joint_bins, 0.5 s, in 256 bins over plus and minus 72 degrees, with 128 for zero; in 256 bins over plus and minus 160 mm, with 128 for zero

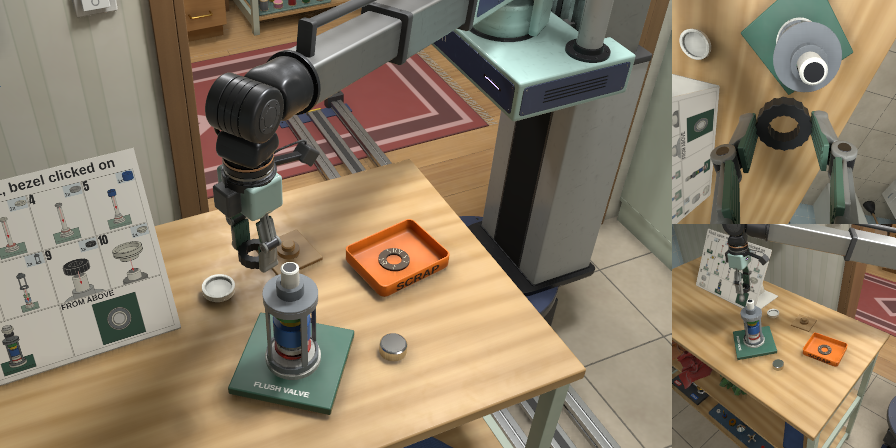R joints -35 100 232 232 0 -100 -163, 792 526 254, 1 0 -100, -32 95 0, 47. Torso joints 625. Camera 1029 1316 1021, -31 -68 -66, -91 41 1

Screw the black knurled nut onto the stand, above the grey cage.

125 127 120 120 128 129 127 93 128
